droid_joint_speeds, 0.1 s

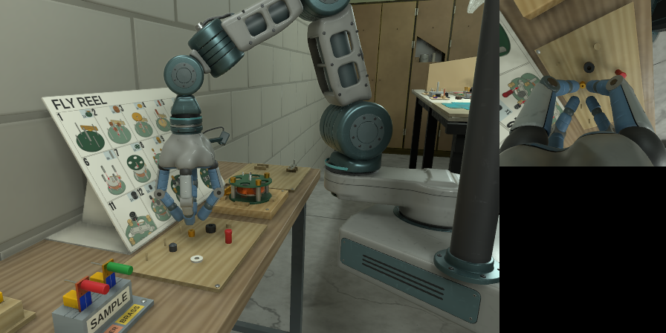R joints -30 -30 10 117 0 52 -84, 368 370 50, 0 0 -100, -81 59 0, 24, tips 0 -22 158, 22 0 157, 0 22 158, -22 0 157. Torso joints 583. Base. Camera -233 713 317, 75 -62 -25, -64 -77 -1

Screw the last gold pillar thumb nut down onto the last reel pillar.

[0.01, -0.02, 0.22, 0.12, 0.00, -0.33, 0.01, 0.85, 0.000, 0.000, 0.000, 0.000, 0.000, 0.000, 0.000, 0.000, 0.000, 0.000, 0.000, 0.000, 0.000, 0.000, 0.000, 0.00]
